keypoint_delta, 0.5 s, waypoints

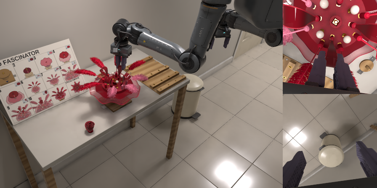R 544 775 1474, 0 100 0, -97 0 -23, 94. L -66 714 1089, -1 100 -2, -91 0 42, 19. Base. Camera 1703, 3 63 77, 100 -5 0

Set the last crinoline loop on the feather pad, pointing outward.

L500500500484500508516500493 B500500500
